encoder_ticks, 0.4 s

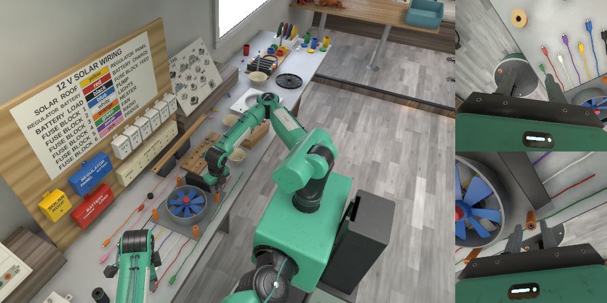R joints 92 44 -98 126 87 -84 102, 445 -150 86, 0 0 -100, -34 -94 0, 34. L joints 115 74 -102 131 103 -96 -74, 408 335 208, 0 1 -100, 76 -65 -1, 56. Torso joints 589. Base. Camera 14 584 1160, 33 -63 -70, -88 -47 1
3099,2545,927,3483,3039,1098,3210,34,3360,2895,892,3539,3223,961,1206,56,589,0,0,2048

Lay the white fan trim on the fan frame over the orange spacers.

3134,2655,940,3443,3083,1072,3007,50,3357,2895,889,3541,3219,965,1206,56,592,0,0,2048
